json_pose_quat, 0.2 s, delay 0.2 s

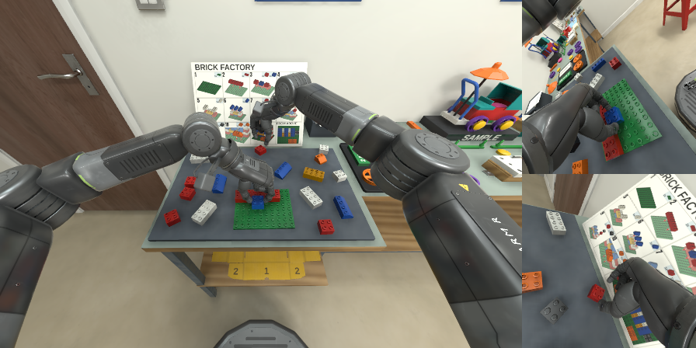R 711 -1 75, 0 0 -100, 74 67 0, 24, tips 15 20 124, 15 74 125, 7 44 74, -10 40 66, -21 39 60. L 460 8 55, 0 0 -100, -2 100 0, 15, tips 15 -26 124, 15 -67 125, 6 -44 63, -10 -42 56, -22 -42 51. Base. Head 0 34. Camera 185 0 436, 70 0 -72, 0 -100 0
{"right": {"position": [0.711, -0.001, 0.075], "rotation": [0.000, 0.408, 0.913, -0.001], "gripper": 0.024, "thumb": [0.015, 0.020, 0.124], "index": [0.015, 0.074, 0.125], "middle": [0.007, 0.044, 0.074], "ring": [-0.010, 0.040, 0.066], "little": [-0.021, 0.039, 0.060]}, "left": {"position": [0.460, 0.008, 0.055], "rotation": [0.002, -0.010, 1.000, 0.000], "gripper": 0.015, "thumb": [0.015, -0.026, 0.124], "index": [0.015, -0.067, 0.125], "middle": [0.006, -0.044, 0.063], "ring": [-0.010, -0.042, 0.056], "little": [-0.022, -0.042, 0.051]}, "base": [0.000, 0.000, 0.000], "head": [-0.002, 0.595]}

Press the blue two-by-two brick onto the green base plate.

{"right": {"middle": [0.006, 0.044, 0.073]}, "left": {"position": [0.461, 0.008, 0.040], "gripper": 0.000, "thumb": [0.016, -0.040, 0.120], "index": [0.017, -0.054, 0.122], "ring": [-0.011, -0.042, 0.056], "little": [-0.022, -0.042, 0.050]}}
